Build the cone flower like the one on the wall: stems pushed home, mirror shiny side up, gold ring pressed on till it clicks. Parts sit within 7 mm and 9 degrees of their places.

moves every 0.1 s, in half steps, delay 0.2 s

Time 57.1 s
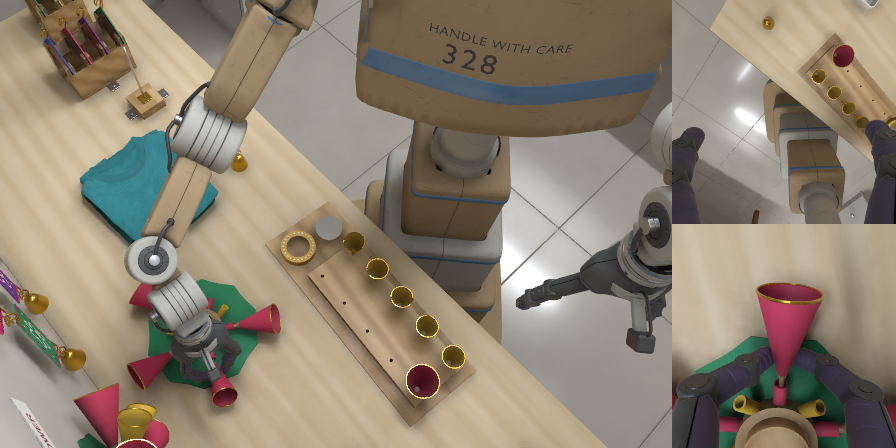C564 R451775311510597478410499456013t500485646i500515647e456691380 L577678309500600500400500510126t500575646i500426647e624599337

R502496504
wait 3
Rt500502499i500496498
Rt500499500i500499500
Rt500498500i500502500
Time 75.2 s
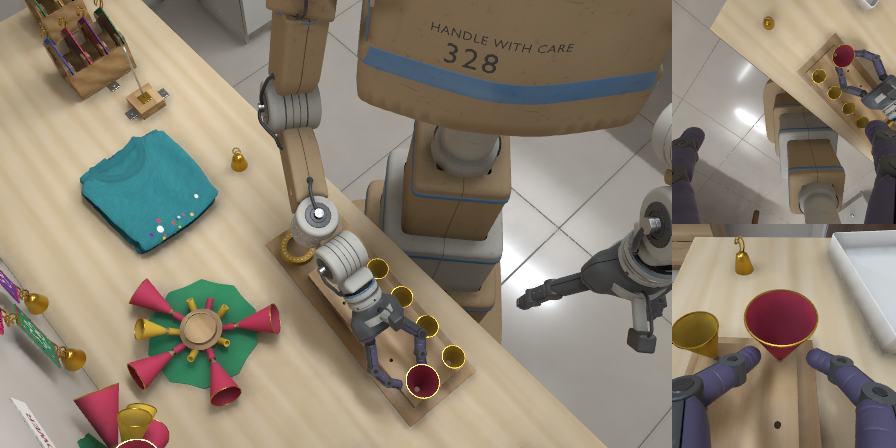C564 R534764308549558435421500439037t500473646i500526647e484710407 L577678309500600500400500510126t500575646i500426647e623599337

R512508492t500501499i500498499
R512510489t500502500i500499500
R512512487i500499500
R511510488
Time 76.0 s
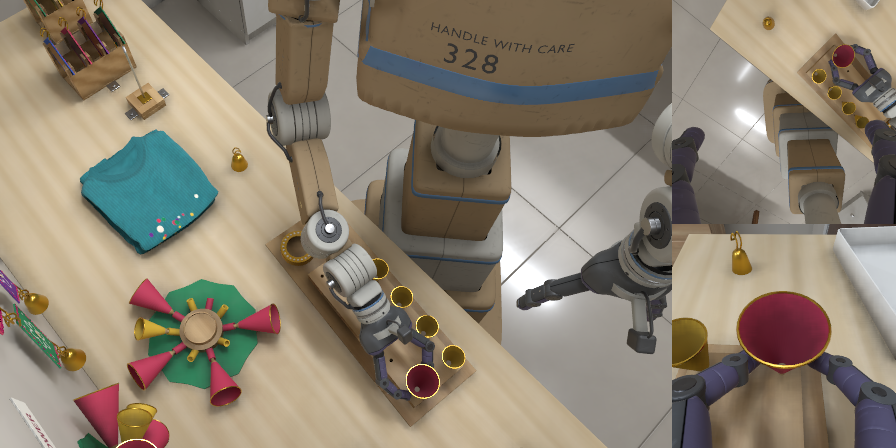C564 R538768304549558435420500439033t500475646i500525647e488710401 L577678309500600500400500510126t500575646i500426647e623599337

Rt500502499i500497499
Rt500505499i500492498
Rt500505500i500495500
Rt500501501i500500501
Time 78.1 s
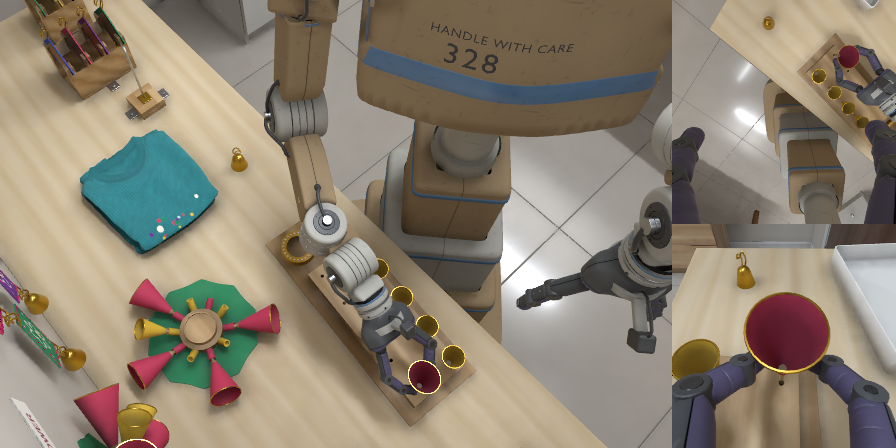C564 R538761304550558435421499439020t500481646i500518646e487710403 L577678309500600500400500510126t500575646i500426647e623599337

R447468523487466553500
R427470534486460557500
R412478547489458557500e405472501
R403486558492458554500
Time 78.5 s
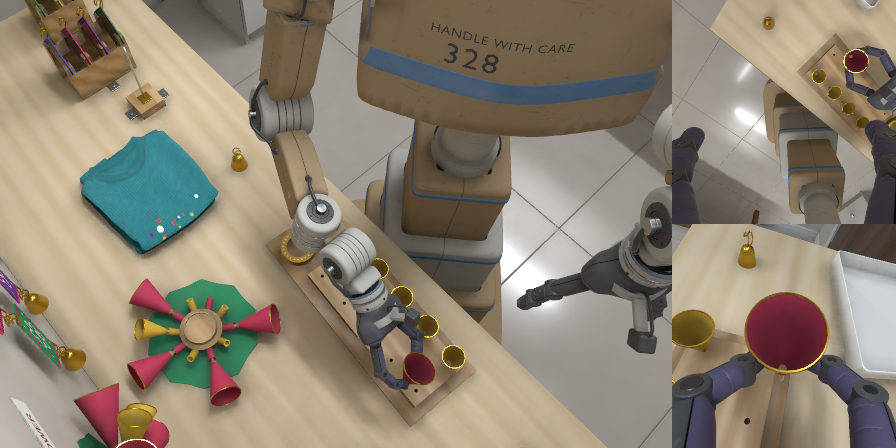C564 R531755306543566439436474427020t500481646i500518646e478708403 L577678309500600500400500510126t500575646i500426647e623599337

R396492565494456551500
R395498570497456548500
R395506572497458545500
R398512575499458543500
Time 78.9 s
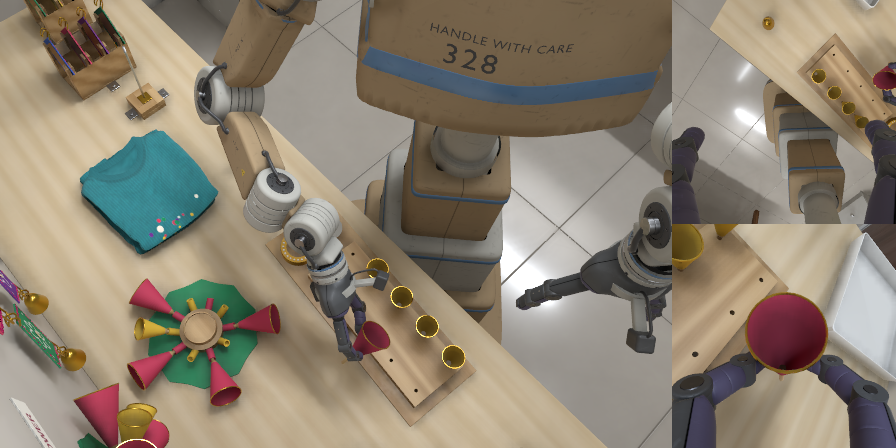C564 R510752318531578445478450416019t500481646i500518646e458701406 L577678309500600500400500510126t500575646i500426647e623599337

R401516578502456542500
R401520580502454542500
R403526582504452541500
R405528579505452539500
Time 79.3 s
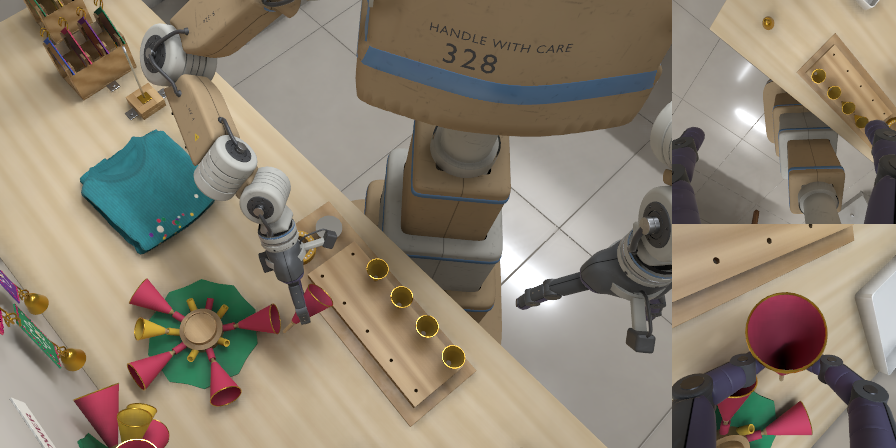C564 R486755335521586453524449417019t500481646i500517646e441688414 L577678309500600500400500510126t500575646i500426647e623599337

R407532577506448541500
R412536574509446541500
R423538562512444540500
R435536549512442538500
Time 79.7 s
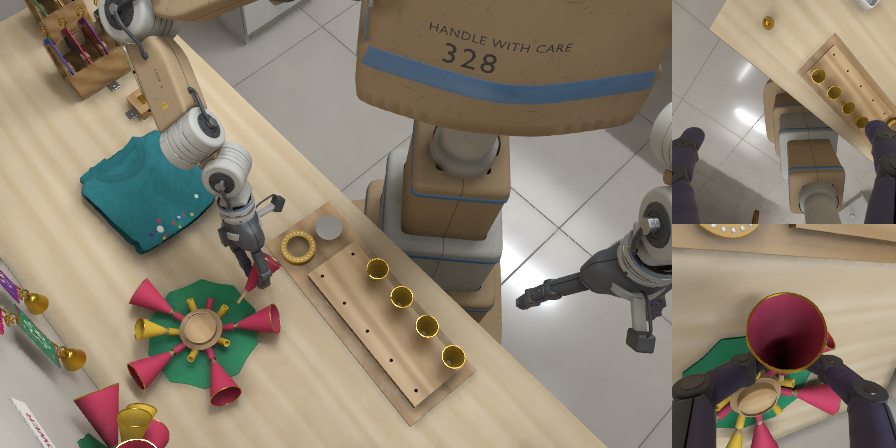C564 R465762352510592462566465433019t500481646i500517646e430672422 L577678309500600500400500510126t500575646i500426647e624599337

R453530525510444533500
R471522506509452526500
R486512495507470517500
R497506492503486508500
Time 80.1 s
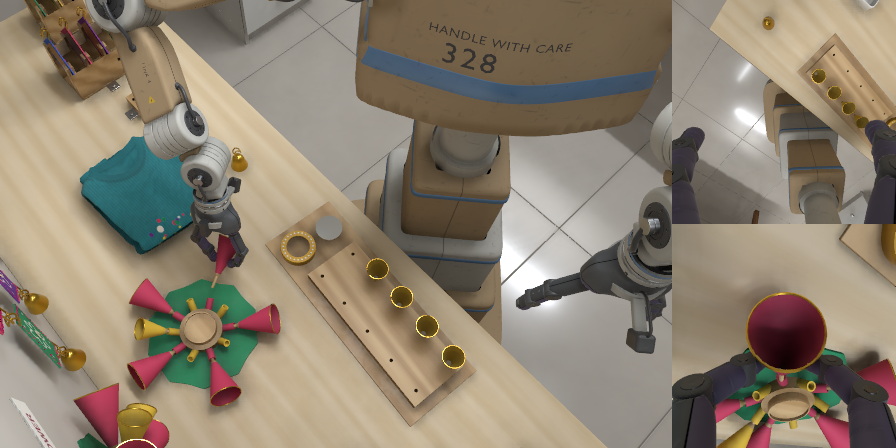C564 R450770362498596471594492467019t500482646i500517646e428668422 L577678309500600500400500510126t500575646i500426647e624599337

R501500493501496501500
R501498499500498500500
R501496501
hold
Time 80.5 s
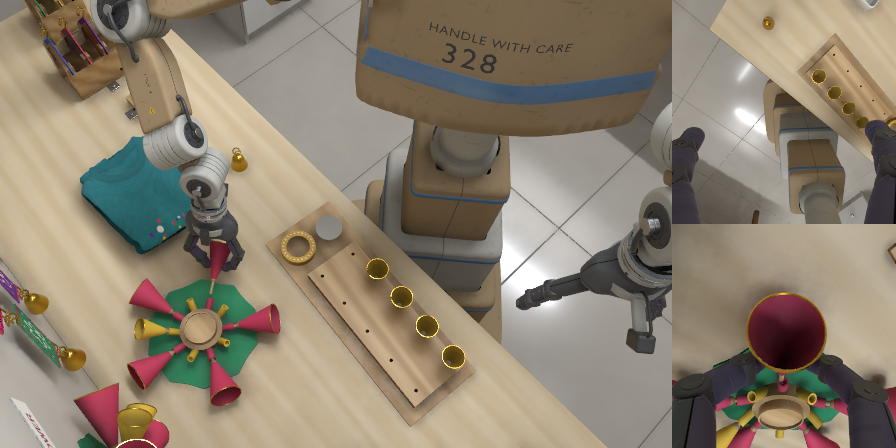C564 R447773361495596474598500481019t500482646i500517646e429671420 L577678309500600500400500510126t500575646i500426647e624599337

hold
R506496500
R505498497
hold
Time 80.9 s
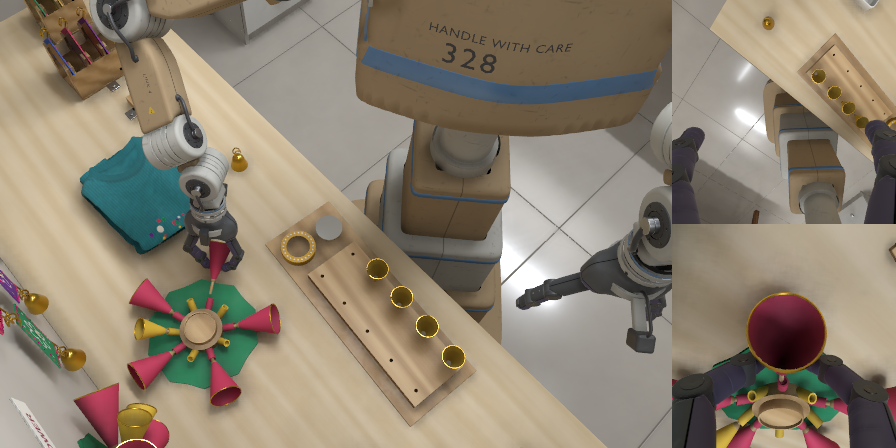C564 R447773361495596473598500481019t500482646i500517646e429671420 L577678309500600500400500510126t500575646i500426647e624599337

R501498499
hold
hold
hold
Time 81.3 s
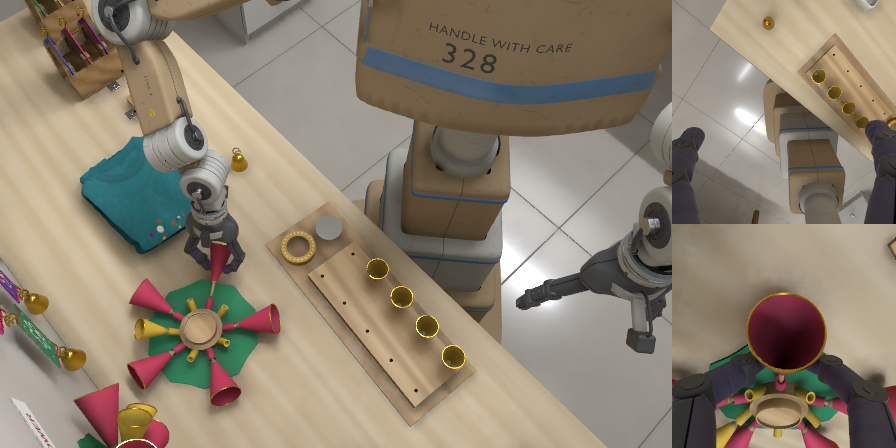C564 R448773360495596473598500481019t500482646i500517646e430672419 L577678309500600500400500510126t500575646i500426647e624599337

R501498501
R500498500500502500500
R501500496
R501500493
R501500490
R499502489
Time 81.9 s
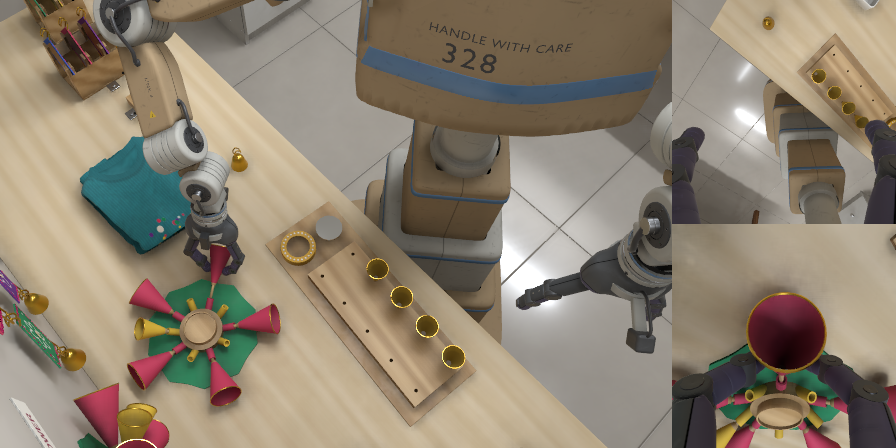C564 R448774359495596473598500480019t500482646i500517646e430672419 L577678309500600500400500510126t500575646i500426647e624599337

R498502487
R499500489
R501500493
R500500494
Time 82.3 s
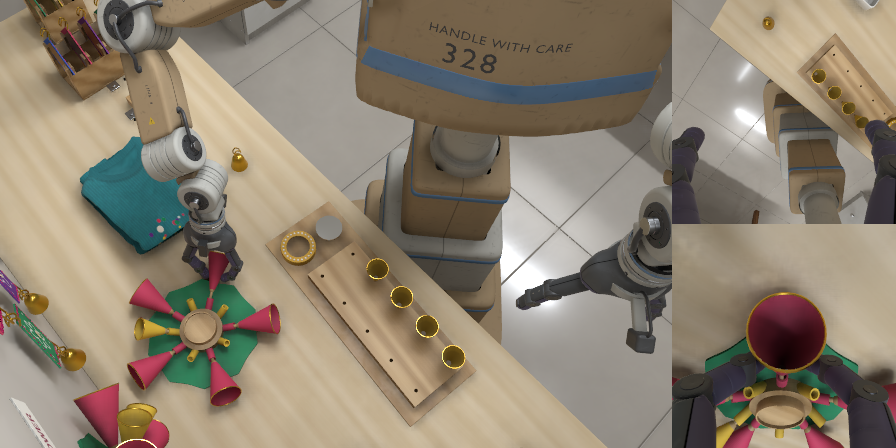C564 R447775356495596473598500480019t500482646i500517646e431674418 L577678309500600500400500510126t500575646i500426647e624599337

R501498496t500505498i500494498
R501498499
hold
R501498501
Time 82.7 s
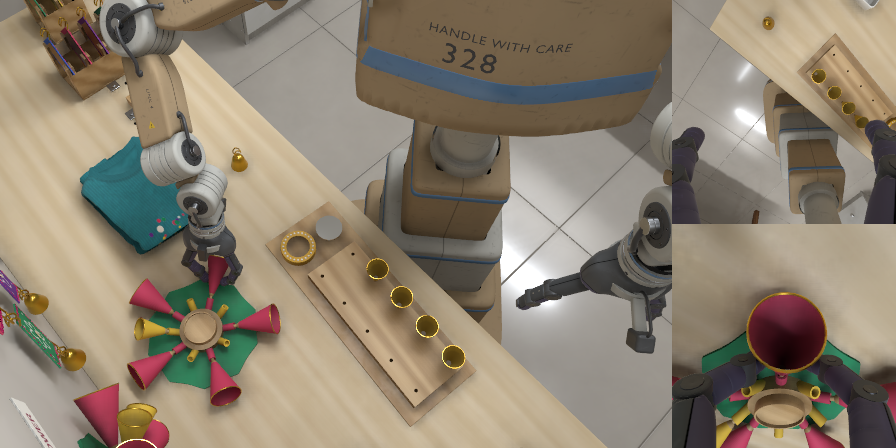C564 R447775354495596473598500480018t500482645i500517646e432676417 L577678309500600500400500510126t500575646i500426647e624599337

hold
R501496501
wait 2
Rt500503500i500495499
Rt500501500i500498500
Rt500499500i500501500
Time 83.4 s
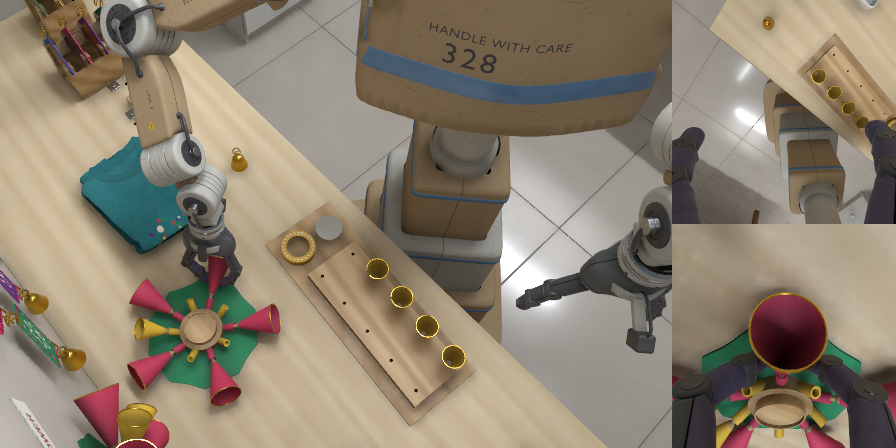C564 R447775354495596473598500480018t500482645i500517646e432676417 L577678309500600500400500510126t500575646i500426647e624599337

Rt500497500i500503500
Rt500495500i500505500
Rt500492500i500508500
Rt500494500
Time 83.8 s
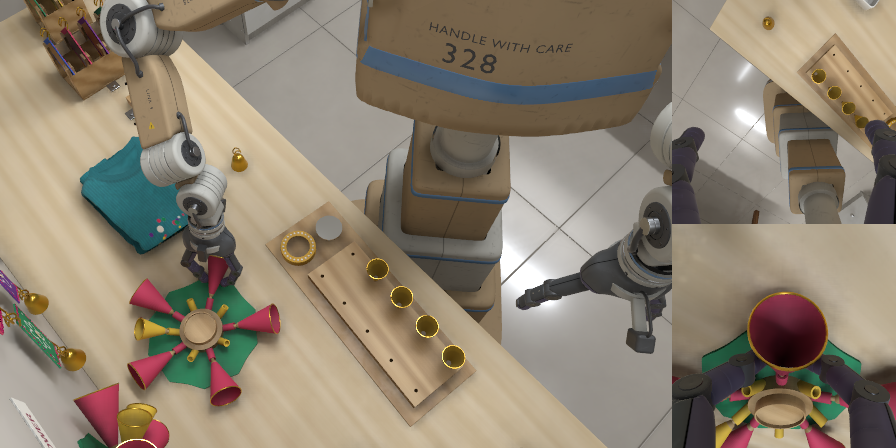C564 R447775354495596473598500480023t500480646i500519646e432676417 L577678309500600500400500510126t500575646i500426647e624599337

Ri500504500
hold
R503490503
R503480505
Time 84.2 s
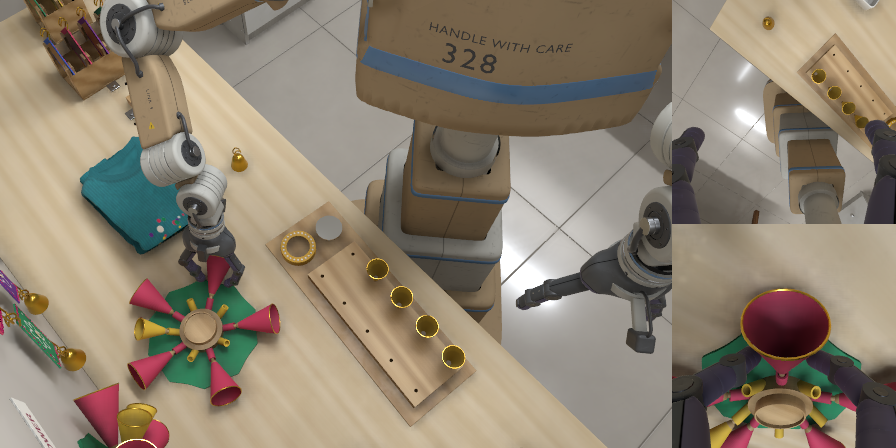C564 R447775354495596473598500480036t500473646i500526646e432676417 L577678309500600500400500510126t500575646i500426647e624599337

R503464511
R505450515499506499500
R512440514490528491500
R523440510482550481500t500504500i500496500
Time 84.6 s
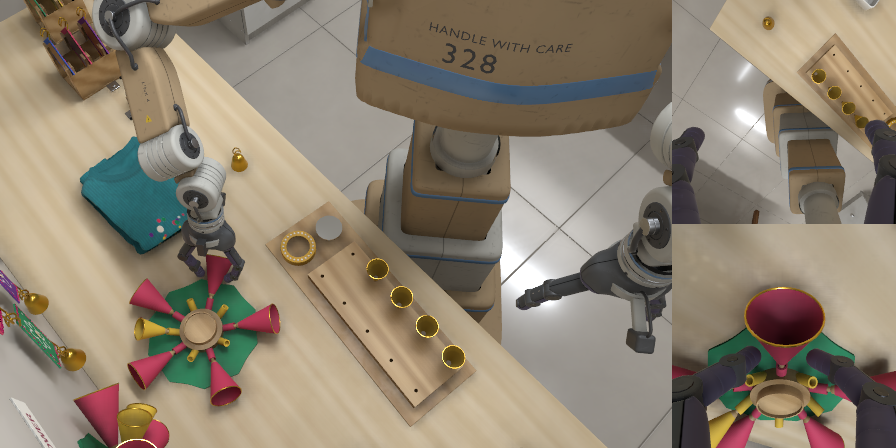C564 R447770355495596473598499480036t500473646i500526646e430673417 L577678309500600500400500510126t500575646i500426647e624599337

R540448503477566474500t500511497i500484495
R555456498474572469500t500503500i500497500
R568466499474572463500t500513496i500481493
R579474501475570462500t500497502i500506503
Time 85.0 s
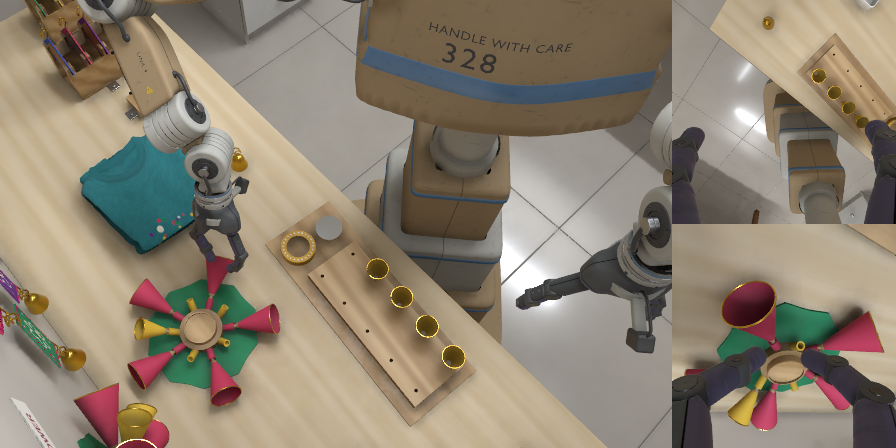C564 R453758356496592462581481445021t500480644i500518645e426663421 L577678309500600500400500510126t500575646i500426647e624599337

R581484505477564463500i500506502
R580490510477558463500
R579496514480554463500i500505501
R580500515481552461500
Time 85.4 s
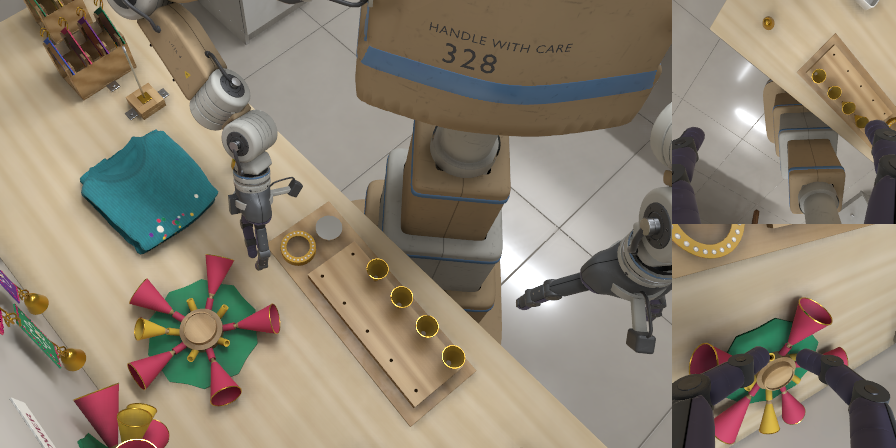C564 R470754356498585448535451420024t500479646i500519646e432670432 L577678309500600500400500510126t500575646i500426647e624599337

R582502517481550461500t500499500e612562570
R583506518481552459500
R589512518480554453500
R596520522480556444500
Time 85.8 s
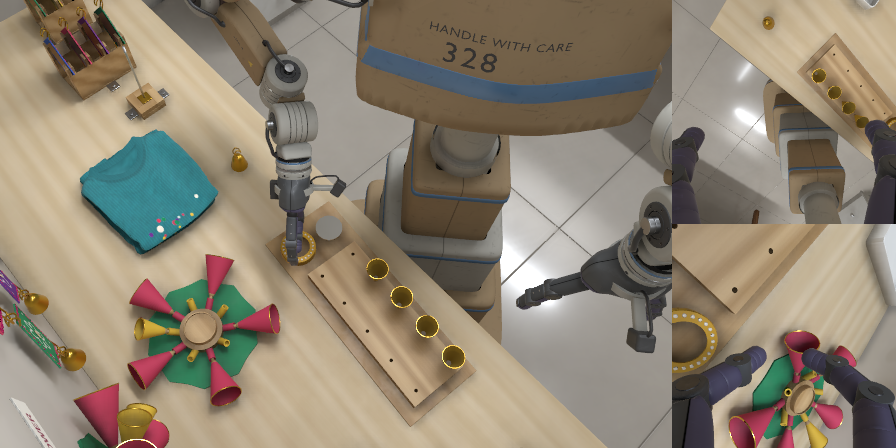C564 R485754359500579438492438422028t500477646i500522646e453685449 L577678309500600500400500510126t500575646i500426647e623599337

R596524522478556440500
R590526519479556436500
R581528511482554433500
R565528505485548436500
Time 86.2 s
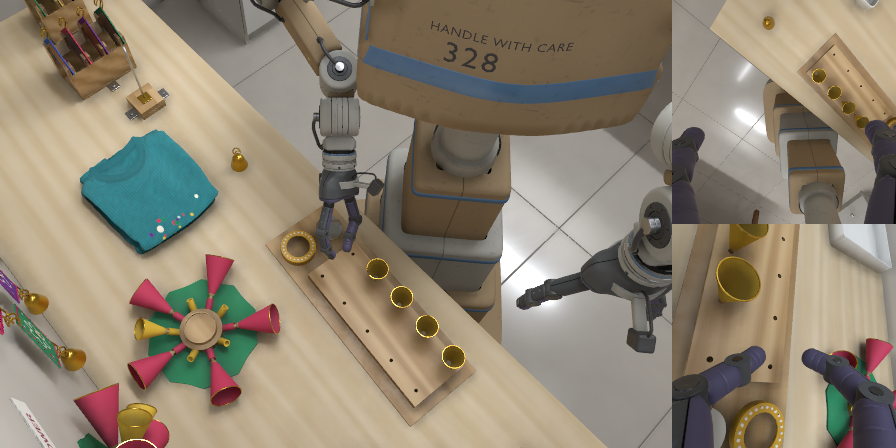C564 R505758363501568427438443446029t500477646i500522646e477691459 L577678309500600500400500510126t500575646i500426647e623599337

R548526497488546438500
R534522492494540444500
R519516490498528458500
R507508493500516476500
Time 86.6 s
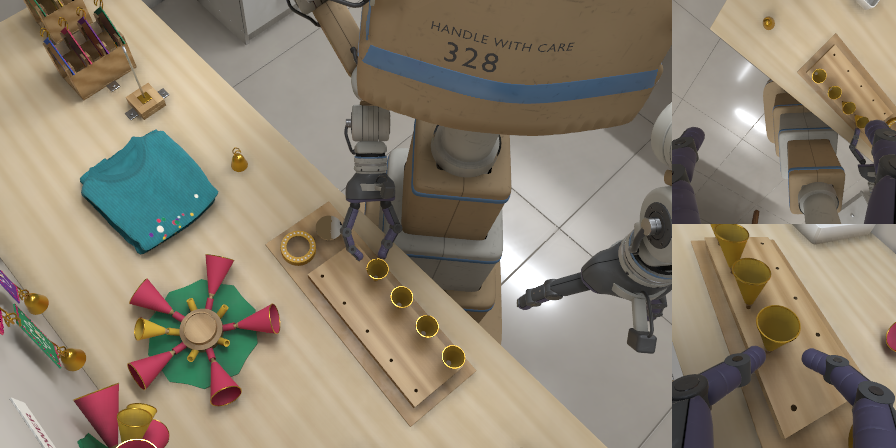C564 R519764363502559419404478482029t500477646i500522646e493693459 L577678309500600500400500510126t500575646i500426647e623599337

R503502497501506490500
R500498500500502497500
hold
R500498503
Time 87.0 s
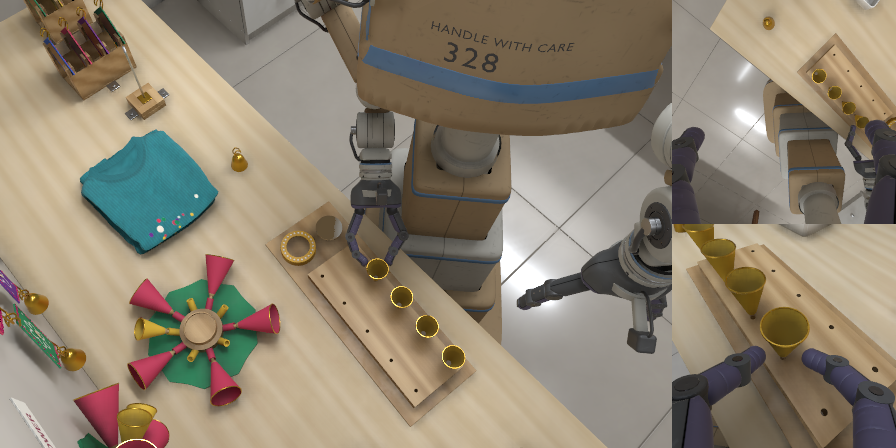C564 R522767362502557418400500497029t500477646i500522646e497694458 L577678309500600500400500510126t500575646i500426647e623599337

R501500501
R501504496
R501508490t500501500i500499500
R501510487t500505499i500494499
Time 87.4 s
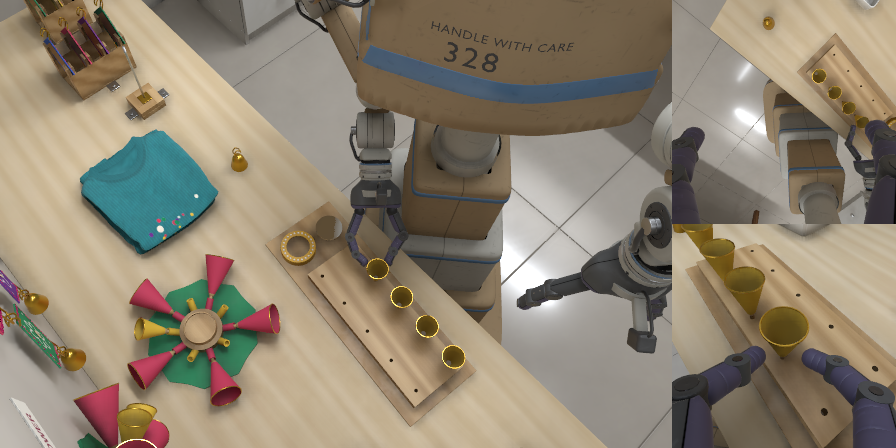C564 R522767361502557418400500498029t500477646i500522646e497694458 L577678309500600500400500510126t500575646i500426647e623599337

R502512483t500501500i500499500
R502512483
R501506487t500499500
R500502494
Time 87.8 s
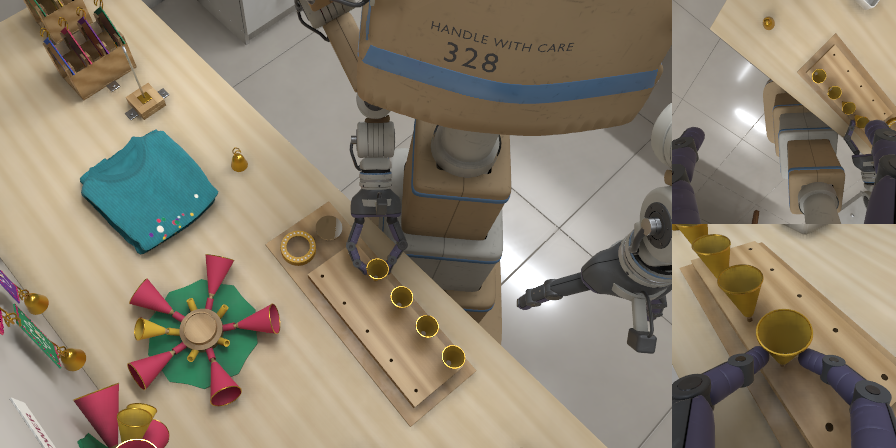C564 R522770358502557418400500498024t500479646i500520646e498697455 L577678309500600500400500510126t500575646i500426647e623599337

hold
hold
Rt500505500i500496500
hold
R501498501i500495500
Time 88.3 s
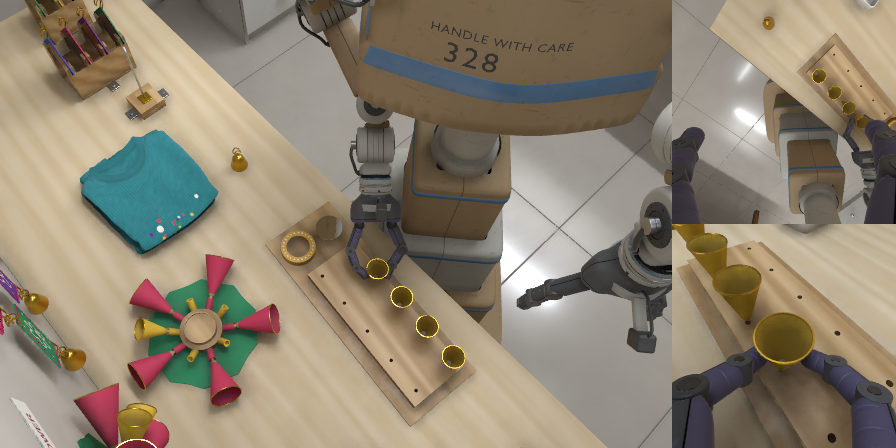C564 R522771356502557418400500498025t500479646i500521646e498698453 L577678309500600500400500510126t500575646i500426647e623599337

Rt500501500i500498500
Rt500503499i500495498
Ri500496498
Rt500504499i500495499
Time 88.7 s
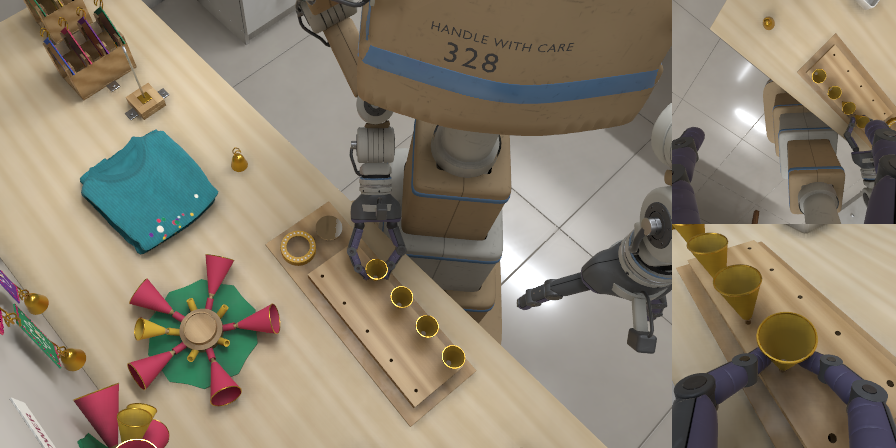C564 R522771356502557418400500498018t500483646i500518647e498698453 L577678309500600500400500510126t500575646i500426647e623599337

R500492503i500496499
R500484503
R500474503
R501468501
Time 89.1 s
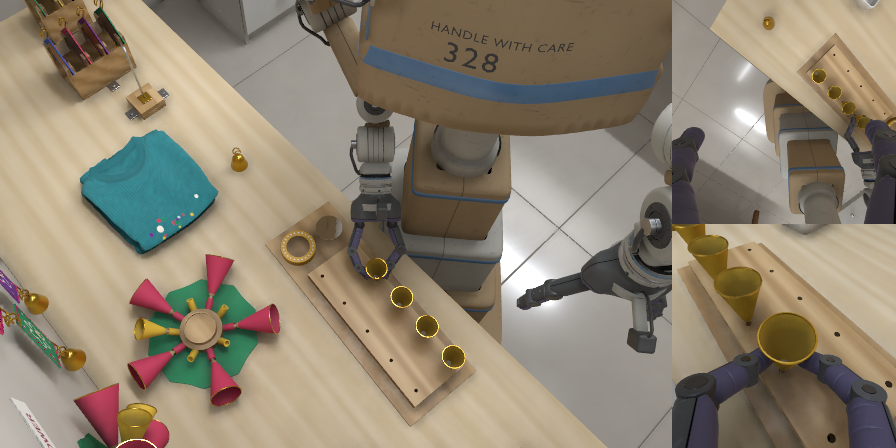C564 R522770356502557418400500498016t500484646i500517646e498698453 L577678309500600500400500510126t500575646i500426647e623599337

R501472501
R501478501
R501486501
hold
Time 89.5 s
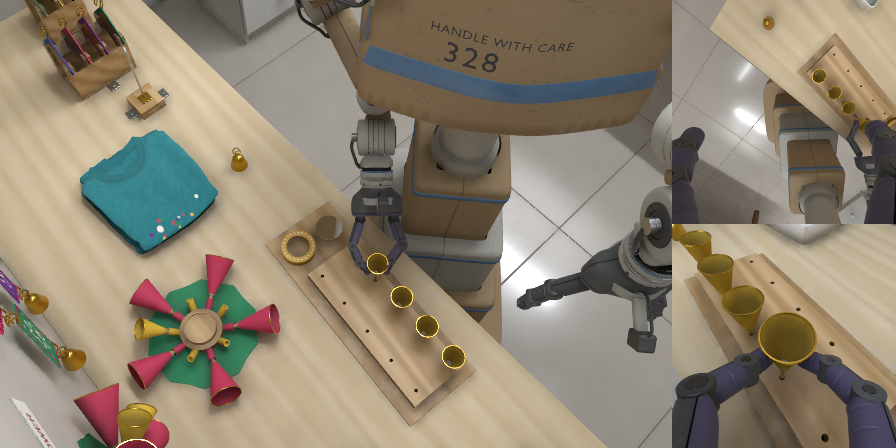C564 R522765357502558418400500497016t500484646i500517646e498696456 L577678309500600500400500510126t500575646i500426647e623599337

hold
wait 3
R499500501
Re490504496
hold
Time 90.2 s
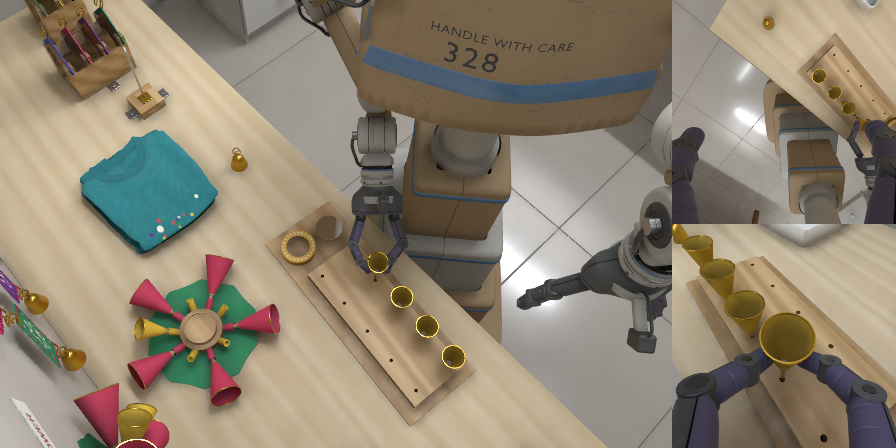C564 R522764356502557418400500498016t500484646i500517646e498695456 L577678309500600500400500510126t500575646i500426647e623599337

Rt500503499i500495499
hold
Rt500504499
R501492501500498503500i500494498
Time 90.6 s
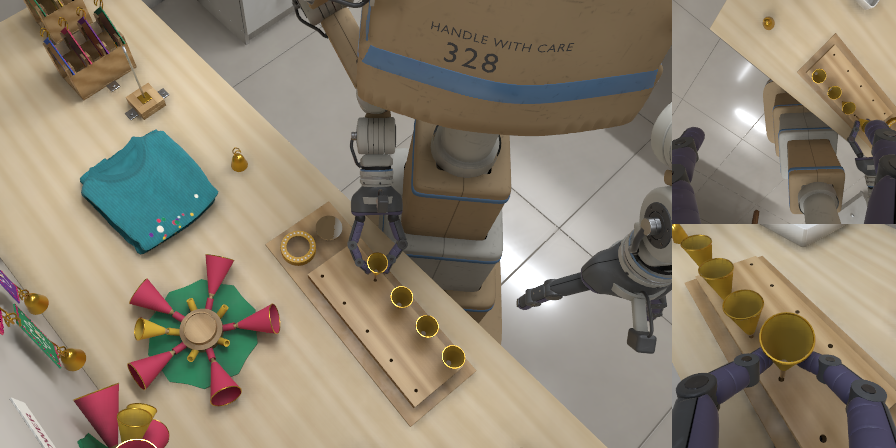C564 R522764356502557418400500498015t500484646i500516646e497696456 L577678309500600500400500510126t500575646i500426647e623599337

R500482503500494506500
R495468503500484521500
R489458503498474538500t500504498
R478450504497464554500i500494498
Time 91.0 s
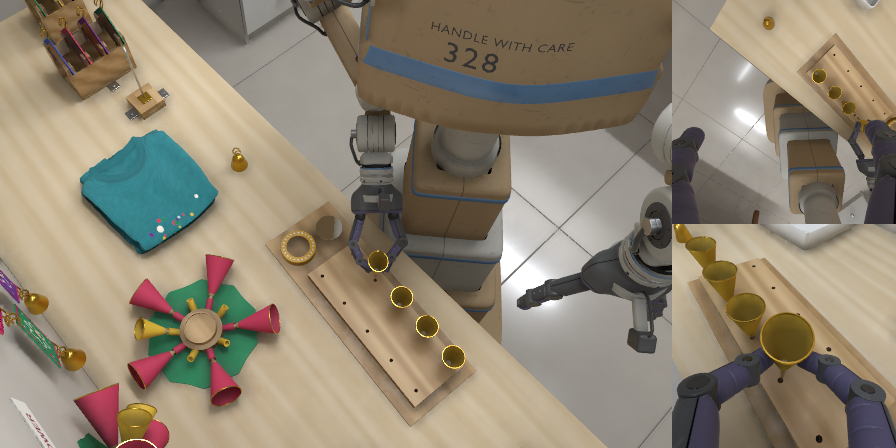C564 R522762357503558418400496494014t500485646i500516646e496696456 L577678309500600500400500510126t500575646i500426647e623599337

R463448505498456562500i500493498
R449450503498452568500t500504499
R435456504497450572500
R424468504496448574500
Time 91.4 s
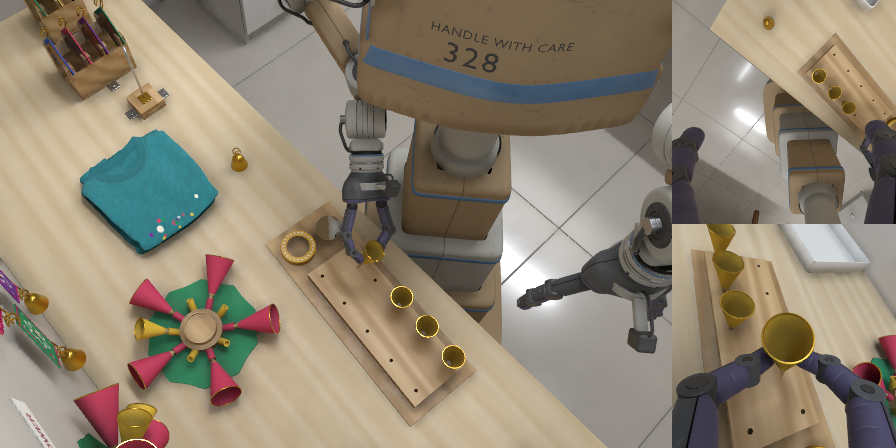C564 R517753357502558418412462471014t500485645i500516646e489693459 L578678309500600500400500510126t500575646i500426647e623599337

R416478500497450572500
R409486499497450572500
R406496499498452571500
R406506497504454568500
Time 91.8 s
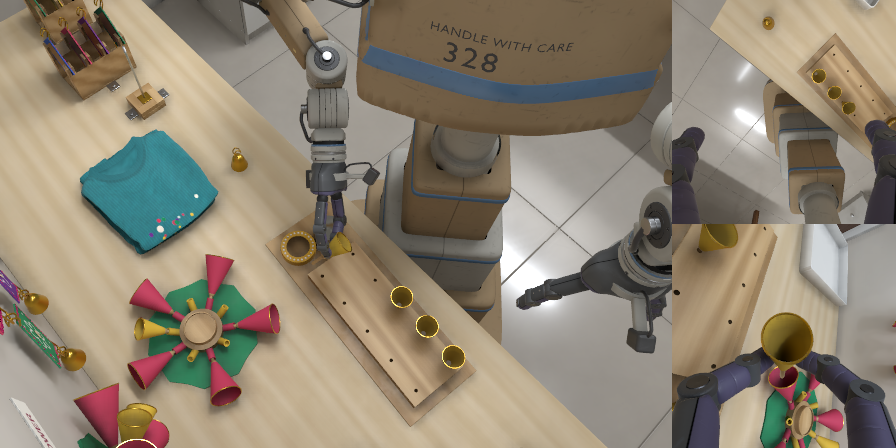C564 R498745357502557418469423445013t500485646i500515646e470688459 L577678309500600500400500510126t500575646i500426647e623599337

R406510497509454567500
R406516497518454567500
R406520494523452567500
R412522494529452561500
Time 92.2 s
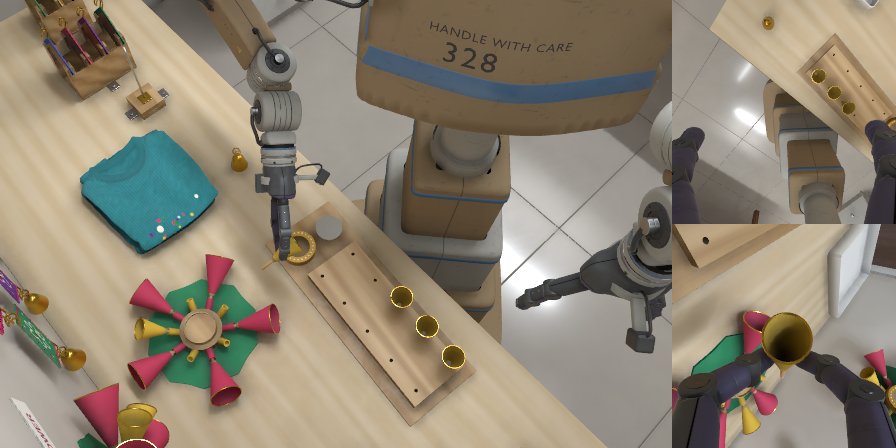C564 R477747357501562422532426441013t500485646i500515646e449679452 L577678309500600500400500510126t500575646i500426647e623599337

R416524495533452556500
R425524494534452552500
R430524494535452548500
R439522496536454541500
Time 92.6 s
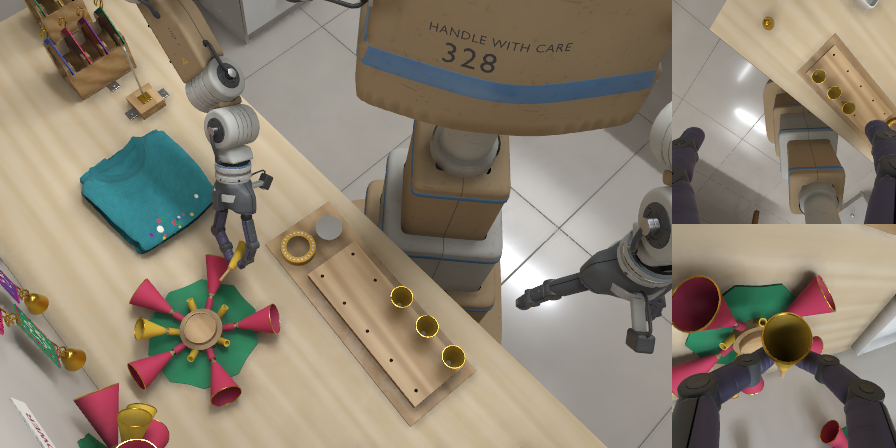C564 R457754355496578437579464451013t500485646i500515646e432666437 L577678309500600500400500510126t500575646i500426647e623599337

R448518499534458534500
R453514498534460528500
R460514497537460525500
R467514498537460522500
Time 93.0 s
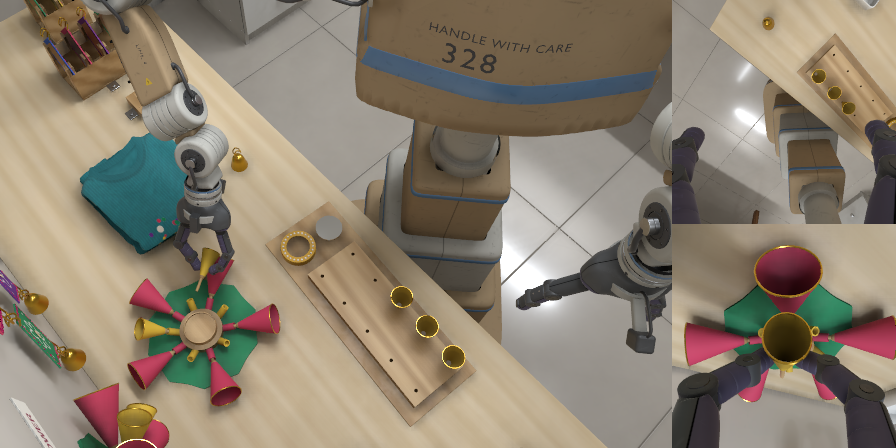C564 R443759354490589456597500477013t500485646i500515646e426660424 L577678309500600500400500510126t500575646i500426647e624599337

R470514497538458521500
R476512497539456516500
R480512495540454515500
R488510495540456512500
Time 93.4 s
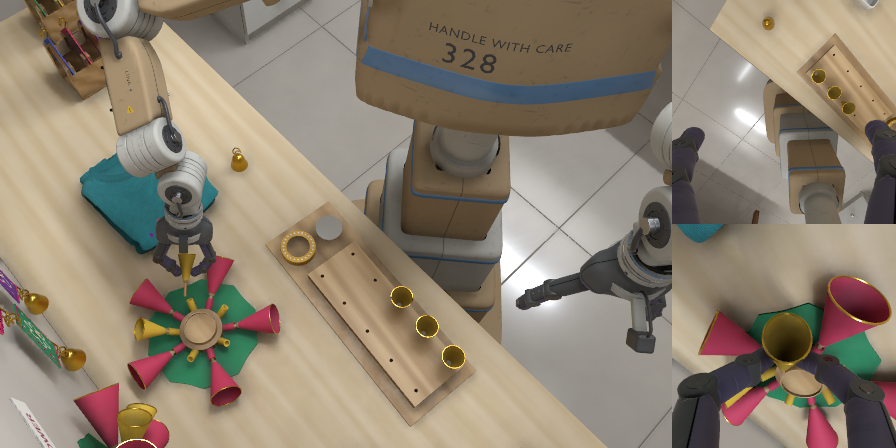C564 R435763353485596478598518511013t500485646i500515646e427666416 L577678309500600500400500510126t500575646i500426647e624599337

R495508493539456508500
R501506493530466505500
R504504496521478503500
R506500500510490501500
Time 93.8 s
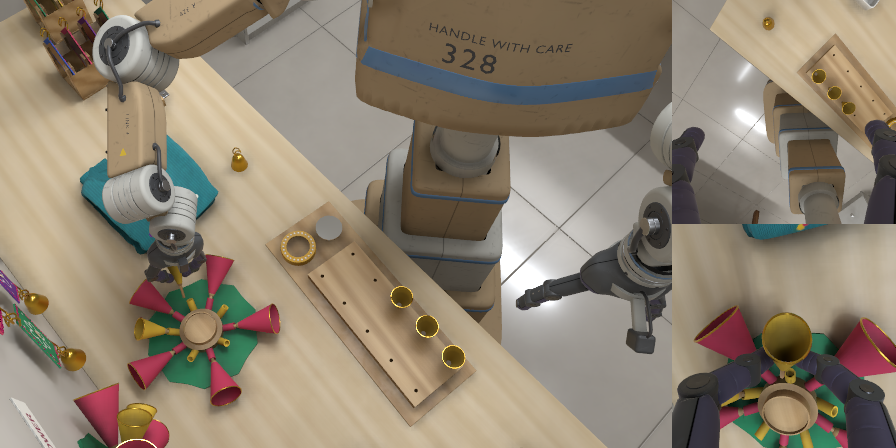C564 R431765352481598500587517547013t500485646i500515646e432675402 L577678309500600500400500510126t500575646i500426647e624599337

R504498501
hold
hold
hold
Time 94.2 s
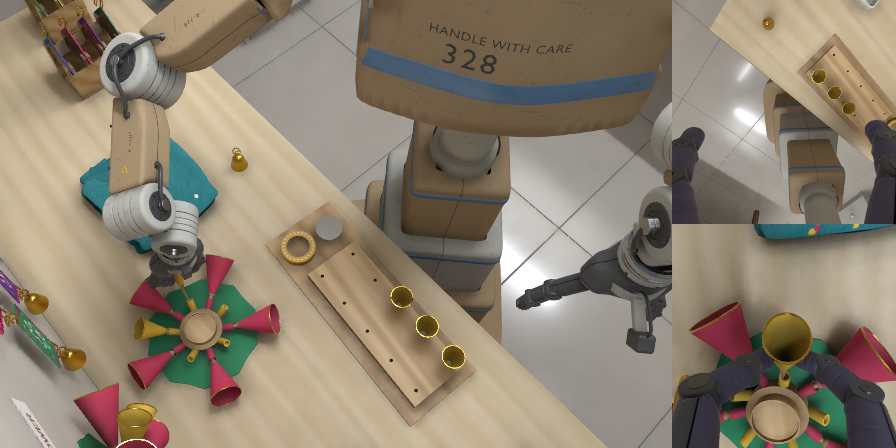C564 R432766352480598505583514554013t500485646i500515646e434677396 L577678309500600500400500510126t500575646i500426647e624599337

hold
hold
R503496503
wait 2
R504498504
R504500504501498501500
R504500504
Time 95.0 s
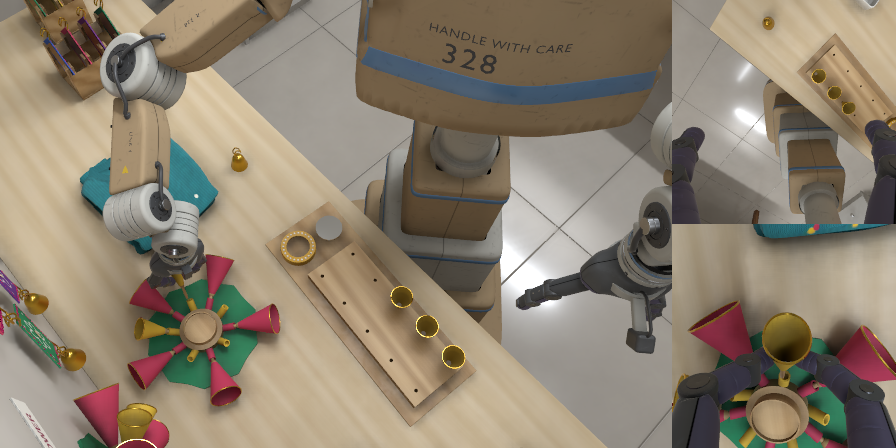C564 R432766352480598505583514554013t500485646i500515646e435677396 L577678309500600500400500510126t500575646i500426647e624599337

R504500504
hold
R504498501
hold
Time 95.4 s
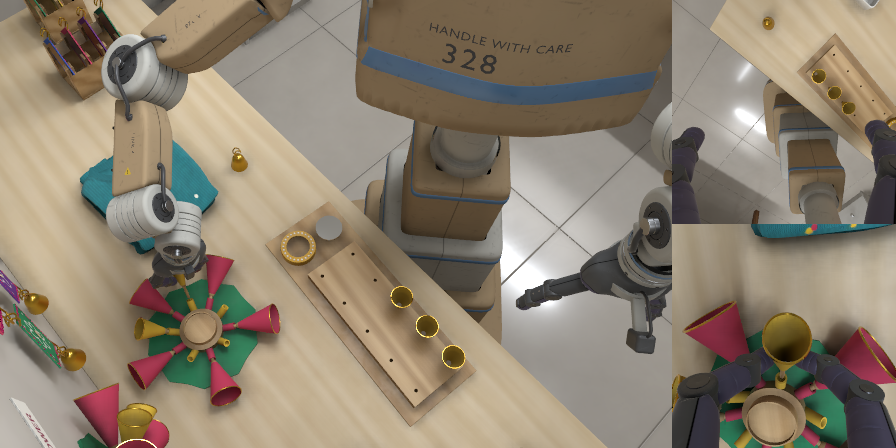C564 R432767352480598505582514555013t500485646i500515646e435678396 L577678309500600500400500510126t500575646i500426647e624599337

hold
hold
R500496500
R500498500501502501500
R503500497
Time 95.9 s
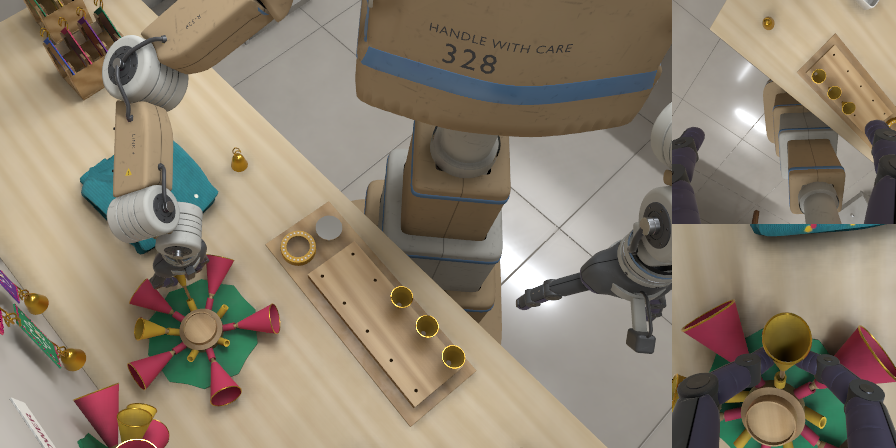C564 R433767352480598505582514555013t500485646i500515646e435678396 L577678309500600500400500510126t500575646i500426647e624599337

R505502494
R507504493
R507506493
R505506494
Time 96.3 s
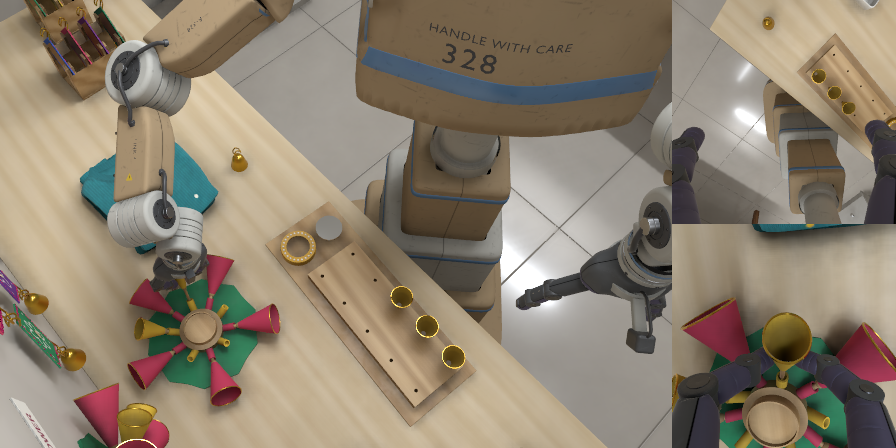C564 R433768351480598507583514554013t500485646i500515646e436679394 L577678309500600500400500510126t500575646i500426647e624599337

R507506493
R505504494
R505502497
R504500498
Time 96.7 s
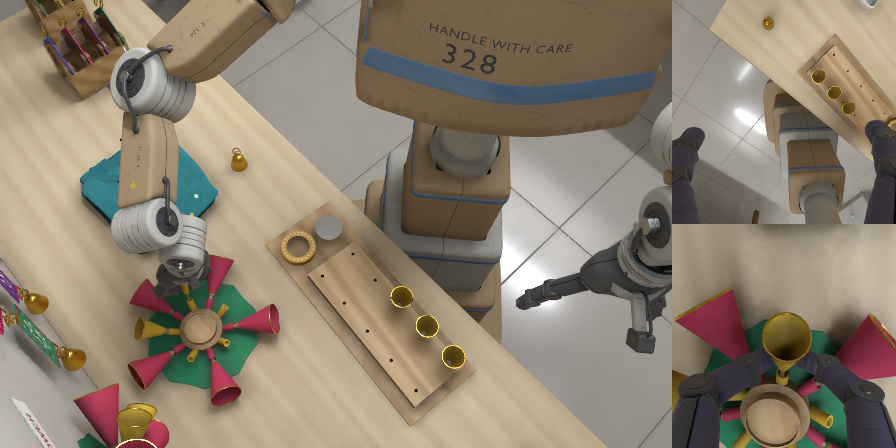C564 R434770349480598507583514554013t500485646i500515646e438680392 L577678309500600500400500510126t500575646i500426647e624599337

R503498500
hold
R504498501
hold
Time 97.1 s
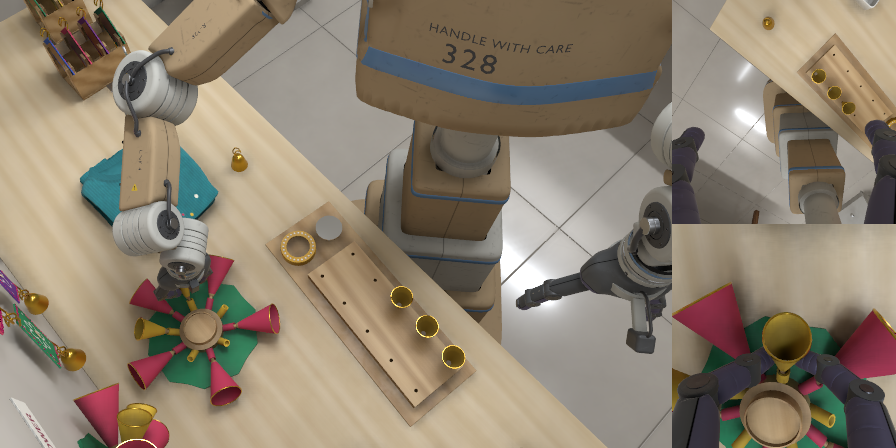C564 R434771348480598506583514554013t500485646i500515646e438681391 L577678309500600500400500510126t500575646i500426647e624599337

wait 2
Rt500502499i500497499
Rt500499500i500499500
Rt500498500i500502500
Rt500496500i500504500
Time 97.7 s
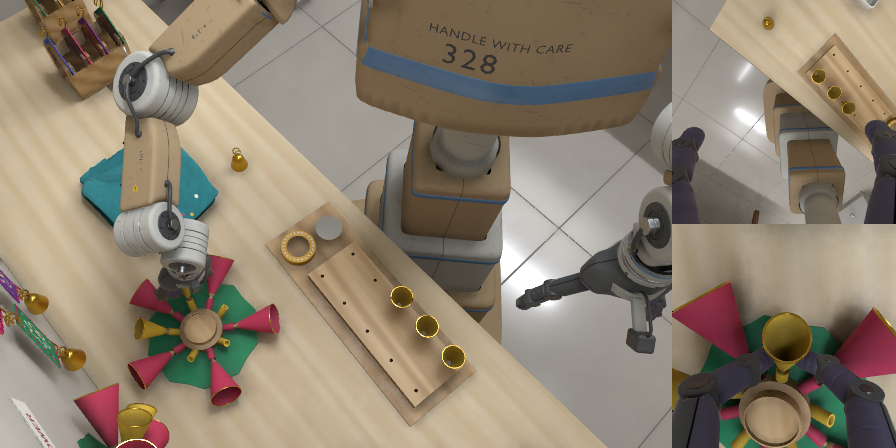C564 R434771348480598506583514554013t500485646i500515646e439681391 L577678309500600500400500510126t500575646i500426647e624599337

Rt500493500i500507500
hold
hold
hold
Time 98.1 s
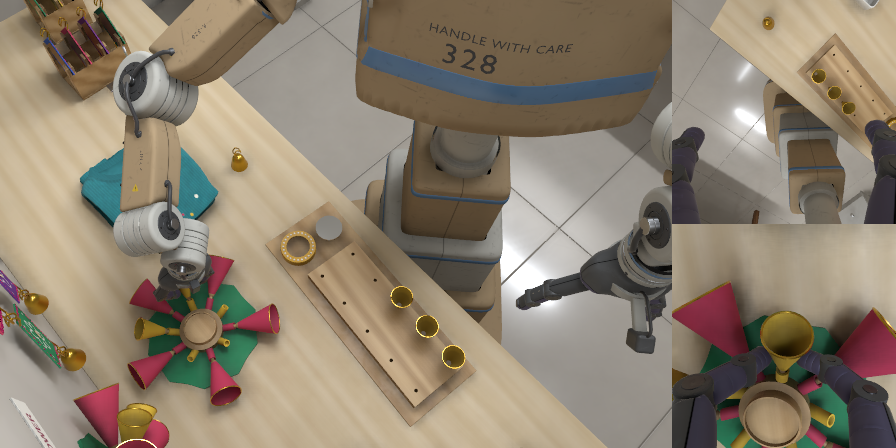C564 R434771348480598506583514554021t500481646i500518646e439681391 L577678309500600500400500510126t500575646i500426647e624599337

R501492501
R503486503
R507474501497500500500e491486495
R511458499e485476492
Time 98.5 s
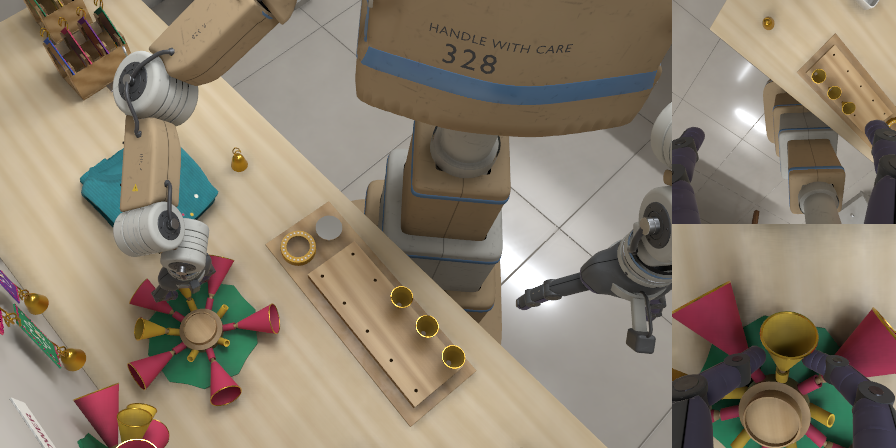C564 R434771348480598506583514554029t500477646i500522646e439681391 L577678309500600500400500510126t500575646i500426647e624599337

R513456501490514499500e480472501
R517468505477542498500e477478525
R525482511468562493500
R532488512464572489500
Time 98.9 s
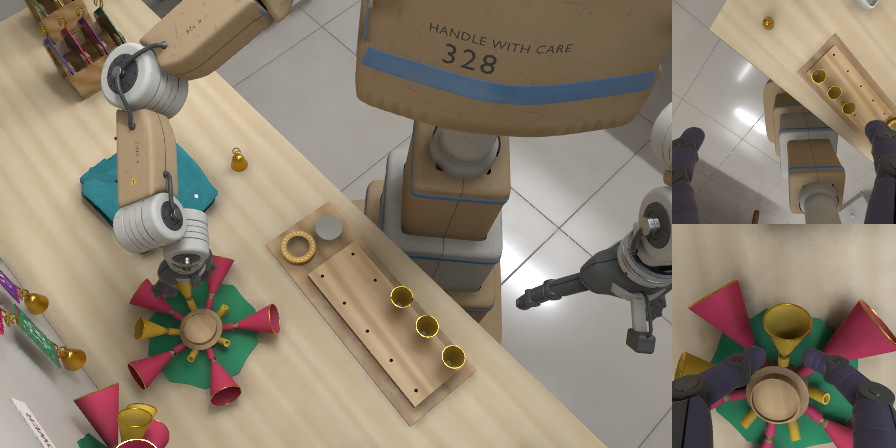C564 R436764347480598503585516550029t500477646i500522646e435676392 L577678309500600500400500510126t500575646i500426647e624599337

R540490512463576488500
R547494513464580484500
R555496514465580479500
R560496514465578476500
